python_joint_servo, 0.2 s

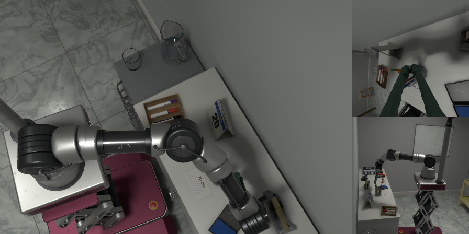R joints 13 85 -52 67 -89 -94 87, 595 -218 143, 18 65 -74, 31 -75 -58, 5. Torso joints 352. Camera 330 -436 1561, 9 35 -93, 94 -35 -4
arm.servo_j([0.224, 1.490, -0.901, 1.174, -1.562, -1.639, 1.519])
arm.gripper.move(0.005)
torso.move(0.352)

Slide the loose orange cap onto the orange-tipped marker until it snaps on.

arm.servo_j([0.228, 1.473, -0.911, 1.202, -1.542, -1.650, 1.497])
arm.gripper.move(0.002)
